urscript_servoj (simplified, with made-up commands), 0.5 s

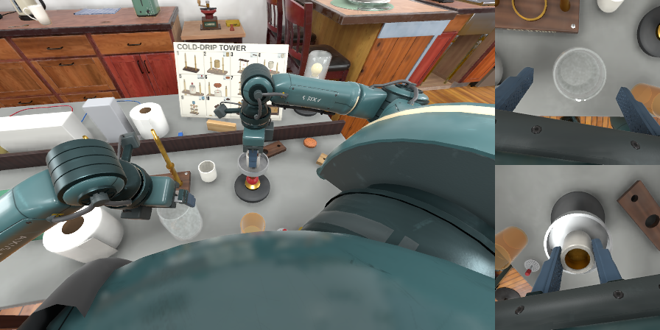R joints 53 66 -53 126 -100 100 7, 355 -274 159, 0 1 -100, 74 -67 0, 38. L joints 67 17 -73 122 -122 99 55, 360 -24 176, 26 -20 -94, -63 -78 -1, 110. Torso joints 497. Base. Head -38 50. Camera 89 -46 541, 51 -40 -77, -61 -79 0
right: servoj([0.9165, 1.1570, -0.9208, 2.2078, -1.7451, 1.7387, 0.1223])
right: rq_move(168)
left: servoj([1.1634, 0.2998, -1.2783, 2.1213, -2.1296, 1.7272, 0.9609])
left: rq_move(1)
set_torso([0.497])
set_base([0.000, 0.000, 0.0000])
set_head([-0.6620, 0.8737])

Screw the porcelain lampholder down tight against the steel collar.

right: servoj([0.8685, 1.1393, -0.8976, 2.1973, -1.7837, 1.7541, 1.1332])
right: rq_move(252)
left: servoj([1.1647, 0.2970, -1.2779, 2.1151, -2.1279, 1.7268, 0.9581])
set_base([0.000, 0.000, -0.0002])
set_head([-0.6604, 0.8734])
